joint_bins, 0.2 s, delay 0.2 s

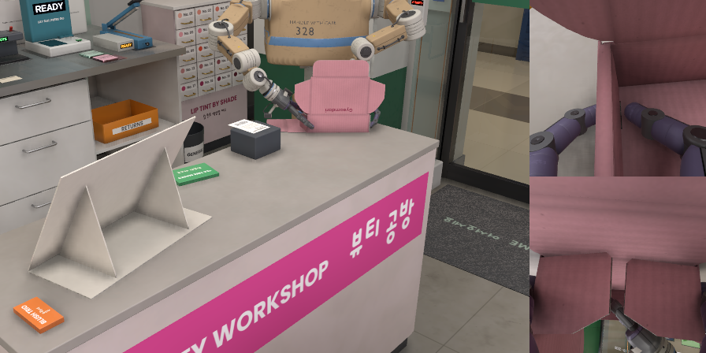R joints 78 28 -92 62 -43 36 -47, 503 -93 27, 3 80 -60, -100 2 -2, 126, tips 0 -77 145, 0 77 145. L joints 89 8 -111 91 -61 -52 -105, 541 103 16, 76 0 -65, -5 -100 -7, 14, tips 0 14 142, 0 -16 144. Torso joints 484. Base. Camera 2619 -376 775, -91 6 -41, 6 100 0

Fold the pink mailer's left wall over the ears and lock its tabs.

128 128 128 129 128 128 128 242 128 131 129 128 124 129 144 129 144 126 104 170 131 104 128 125 128 128 129 128 129 128 128 128
